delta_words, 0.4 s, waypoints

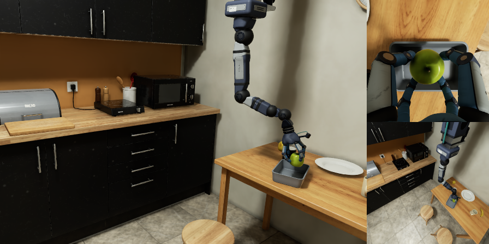R 657 556 1473, 31 93 -19, -93 26 -24, 68, tips 0 -45 146, 43 0 147, 0 39 146, -40 0 146. Base. Camera 1431, 1 25 97, 100 -5 0

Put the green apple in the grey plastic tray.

R down 60 near 1 tipaway 1 tipleft 1 close 15t500515496i475500492m501478493r524499492 B501500500
